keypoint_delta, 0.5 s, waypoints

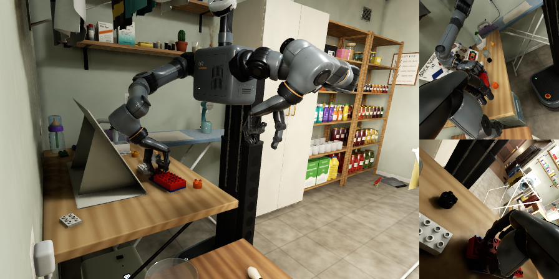R -163 316 808, 11 99 -12, 90 -5 43, 12, tips 12 27 123, 25 66 125, 6 45 64, -14 43 57. L 156 151 651, -1 100 0, 81 0 -58, 43, tips 17 -17 124, 26 -76 125, 6 -76 125, -13 -41 67. Base. Camera 347, 1 23 97, 100 -5 0

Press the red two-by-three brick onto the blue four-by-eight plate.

R500504501511500504489501494t501502500i500498500m500500500r500500500 L500500500t500501500i500500500m500500500r500500500 B500500500
